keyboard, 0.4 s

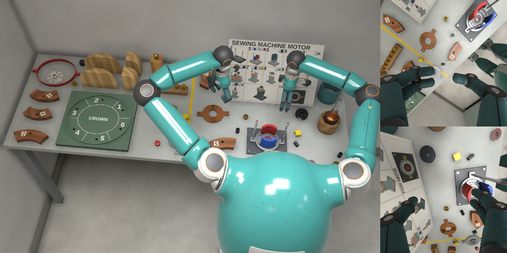R 393 1485 1065, 0 100 -4, -19 -4 -98, 104, tips 0 -60 146, 12 62 147, -12 61 147. L 103 1362 992, 0 100 1, 53 1 -85, 30, tips 0 24 130, 12 -23 130, -12 -23 130. Base. Camera 1668, -1 85 53, 100 1 0

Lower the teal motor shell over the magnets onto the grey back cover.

R> d75 r35 w44 i1 e10 z13 thumb 0 -2 0
